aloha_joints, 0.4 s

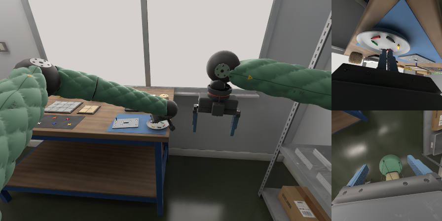R joints 96 36 -81 118 -81 99 -98, 639 -50 230, 0 0 -100, 0 -100 0, 110. L joints 103 30 -123 91 54 -73 -69, 964 225 34, 56 43 -71, -60 80 0, 5. Torso joints 617. Camera 155 17 552, 86 17 -47, 19 -98 0
[1.801, 0.520, -2.153, 1.587, 0.946, -1.275, -1.206, 0.04, 1.668, 0.635, -1.418, 2.055, -1.411, 1.720, -1.704, 1.00, 0.617]

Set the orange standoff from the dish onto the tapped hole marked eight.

[1.794, 0.592, -2.080, 1.615, 0.918, -1.295, -0.883, 0.00, 1.670, 0.635, -1.417, 2.055, -1.409, 1.721, -1.704, 1.00, 0.616]
